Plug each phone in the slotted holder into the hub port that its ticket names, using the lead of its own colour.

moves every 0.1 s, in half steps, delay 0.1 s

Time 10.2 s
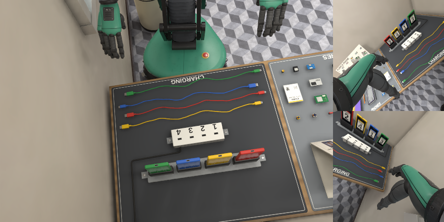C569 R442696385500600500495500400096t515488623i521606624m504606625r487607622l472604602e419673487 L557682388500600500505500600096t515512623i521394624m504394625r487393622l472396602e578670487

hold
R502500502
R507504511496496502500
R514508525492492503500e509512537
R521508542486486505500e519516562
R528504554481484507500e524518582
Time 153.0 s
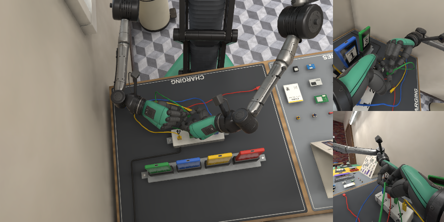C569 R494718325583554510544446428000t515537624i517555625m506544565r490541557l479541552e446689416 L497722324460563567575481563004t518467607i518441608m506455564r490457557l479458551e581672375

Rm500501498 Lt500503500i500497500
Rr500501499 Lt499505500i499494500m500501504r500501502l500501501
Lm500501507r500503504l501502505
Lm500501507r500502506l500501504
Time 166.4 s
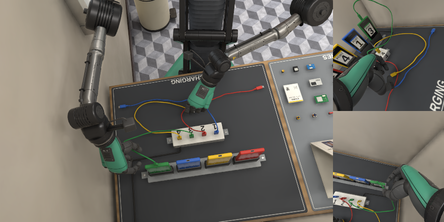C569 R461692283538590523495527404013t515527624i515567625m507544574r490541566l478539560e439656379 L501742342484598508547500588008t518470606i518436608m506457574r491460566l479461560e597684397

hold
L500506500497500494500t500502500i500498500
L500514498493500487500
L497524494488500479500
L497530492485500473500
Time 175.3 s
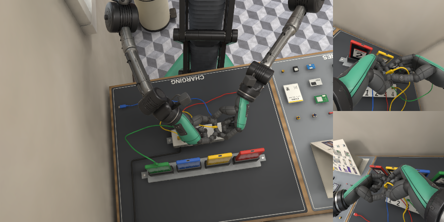C569 R516706307573561530516528405013t515527624i515567625m507544574r490541566l478539560e446678395 L516712308411542479467475591000t517463606i519445608m507455564r490458557l478458551e598689412

Lt503492496i502508495
Rt500505500i500495500 Ll500500499
Rt500506500i500495500
Rt500506500i500495500
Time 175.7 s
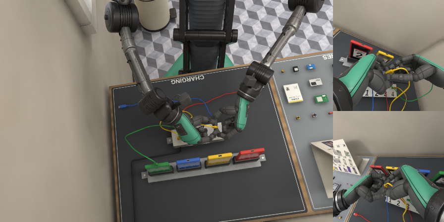C569 R516706307573561530516528405008t515530625i515562626m507544574r490541566l478539560e446678395 L516712308411542479467475591000t517462605i520445607m507455563r490457556l478458551e598689412

Rt500507500i501494500
Rt500507499i501493499
Rt500508499i501492499
Rt501506498i501495498
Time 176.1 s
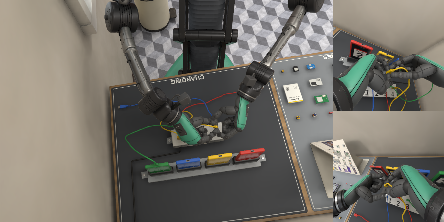C569 R515706307573561530516527405002t515534626i516558626m507544574r490541566l478539560e446678395 L516712308411542479467475591000t517462605i520445607m507455563r490457556l478458551e598689412

Rt501510497i501492497m500500499r500500499l501500499
Rt501515495i502488495m500500497r500500497l501500497
Rt502517494i503485494
Rm500500497r500500497l501500497
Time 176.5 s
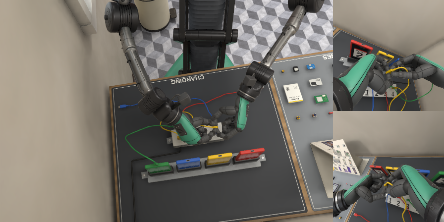C569 R515706307573561530516527405000t515536625i516555625m507544573r490541565l479539559e446678395 L516712308411542479467475591000t517462605i520445607m507455563r490457556l478458551e598689412

Rm500500497r500500497l501501497
Rt501515495m500500497
Rt500514495i501488495m500500497r500500497l500500498 Lt501496498i500505497
Rt501513496i501488496m500500497r500501497l500500498 Lt500499500i500501500
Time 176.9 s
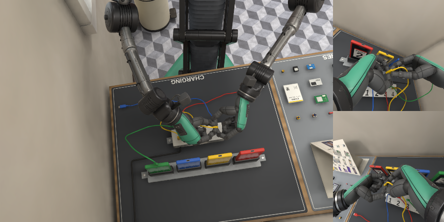C569 R515706307573561530516528405000t516537625i517555625m507544568r490540561l479540555e446678395 L516712308411542479467475591000t517462605i520445607m507455563r490457556l478458551e598689412

Ri501489496m500500497l500500498 Lt500501500i500499500
Rt501512496m500500497r500501497l500501498 Lt500502500i500498500
Ri501490496m500500497 Lt500503500i500498500
Rm500501498r500501498l500501499 Lt501503500i500497500
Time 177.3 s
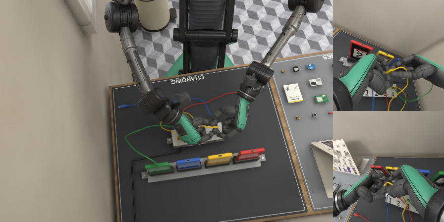C569 R516706307573561530516528405000t515537625i516555625m507544565r490541557l479540552e446678395 L516712308411542479467475591000t516463605i520443607m507455563r490457556l478458551e598689412

Rl500501499 Lt501510501i499490500m500501504r500501502l500501501
R502502502 Lt502512501i499488500m500501506r500502506l501502505
Lt502513502i497491500r500501504l501502504
Lt502508501i498498500m500500506r500503504l501501506
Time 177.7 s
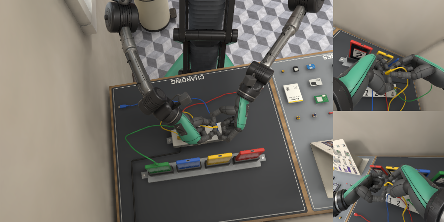C569 R516707307573561530516528405000t514537624i516555625m507545563r490542556l478541551e446678395 L516711308411541479467475591014t517473606i519433607m507456567r490458559l478460553e598689412

L502500500t501501501m500500505r500502504
L506498501t500496500m500501505l500501504
L516494505t499495500i500501501l500500502
Rr499501500l500501500 L527490508r500500502
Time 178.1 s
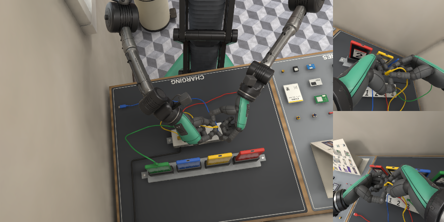C569 R516707307573561530516528405000t514537624i516555625m507545563r490542556l478541551e447678395 L517711308411542479467475591016t518475607i517433607m507456573r490461564l478461559e598689412

R500498498 L537492509504500500500l501500501
R501496494496500504500 L545500512508498501500e543482506
R505490486491502509500 L549512512512496501500r500499501
R508486477483504514500 L547524512516496501500
